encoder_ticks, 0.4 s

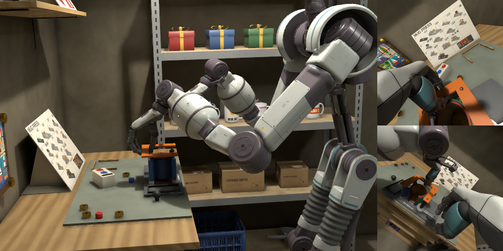R joints 18 24 -1 140 24 -103 16, 500 -241 218, 1 0 -100, 100 10 1, 24, tips 21 36 153, 34 80 155, 9 80 155. L joints 53 9 -50 97 10 -94 51, 702 -98 147, -4 0 -100, -100 -1 4, 22, tips 21 -37 153, 33 -79 154, 9 -79 154. Torso joints 546. Base. Camera 656 1652 623, -7 -97 -22, -100 8 -3
2248,2325,2034,3639,2317,875,2230,24,21,36,153,34,80,155,9,80,155,2657,2150,1476,3146,2164,976,2631,22,21,-37,153,33,-79,154,9,-79,154,546,0,0,2048

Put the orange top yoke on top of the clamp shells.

2248,2325,2034,3639,2316,875,2230,24,21,35,154,34,80,155,9,80,155,2649,2151,1474,3140,2160,987,2632,8,24,-62,145,32,-69,150,8,-68,149,546,0,0,2048
